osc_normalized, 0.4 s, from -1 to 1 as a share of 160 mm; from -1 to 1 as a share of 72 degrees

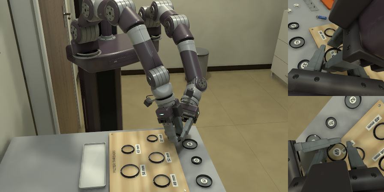R 618 -167 873, 34 12 -93, 34 -94 1, 50. L 610 -168 874, 31 -82 -48, -94 -35 0, 50. Camera 1189 -803 1491, -67 57 -48, 65 76 0

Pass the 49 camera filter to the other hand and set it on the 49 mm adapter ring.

[0.000, 0.000, 0.000, 0.000, 0.000, 0.000, 0.00, 0.002, 0.000, 0.002, 0.000, 0.000, 0.000, -0.56]
